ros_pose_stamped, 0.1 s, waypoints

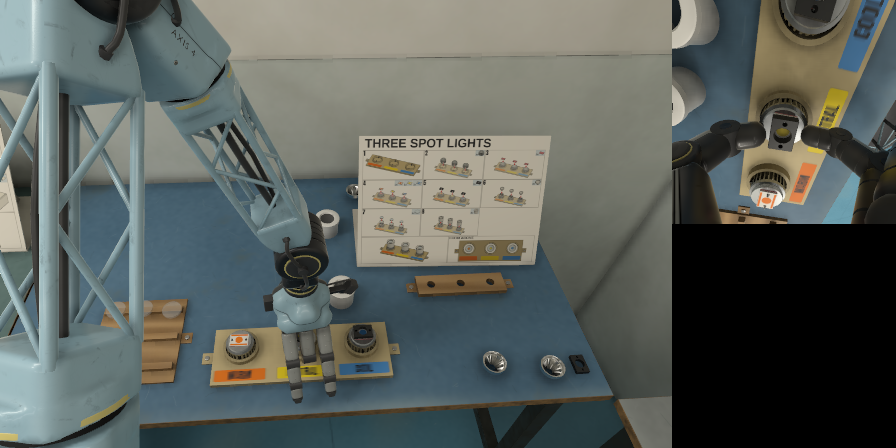R 470 -185 47, 3 1 -100, -99 -15 -3, 34, tips 0 -30 158, 30 118 163, 0 27 160, -30 117 163. Base. Camera -16 -194 873, 69 -7 -72, -8 -100 2
pose: {position: {x: 0.4696, y: -0.1848, z: 0.0471}, orientation: {x: -0.757, y: 0.653, z: -0.006, w: 0.013}}
gripper: {position: 0.0340}
thumb: {thumb_x: 0.0000, thumb_y: -0.0301, thumb_z: 0.1576}
index: {index_x: 0.0303, index_y: 0.1179, index_z: 0.1626}
middle: {middle_x: 0.0000, middle_y: 0.0272, middle_z: 0.1600}
ring: {ring_x: -0.0303, ring_y: 0.1166, ring_z: 0.1634}
base: {forward: 0.0000, left: 0.0000, turn_left: 0.000}

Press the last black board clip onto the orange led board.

pose: {position: {x: 0.4696, y: -0.1848, z: 0.0571}, orientation: {x: -0.761, y: 0.648, z: -0.005, w: 0.015}}
gripper: {position: 0.0425}
thumb: {thumb_x: 0.0000, thumb_y: -0.0341, thumb_z: 0.1576}
index: {index_x: 0.0303, index_y: 0.1246, index_z: 0.1574}
middle: {middle_x: 0.0000, middle_y: 0.0323, middle_z: 0.1600}
ring: {ring_x: -0.0303, ring_y: 0.1246, ring_z: 0.1574}
base: {forward: 0.0003, left: 0.0000, turn_left: -0.001}
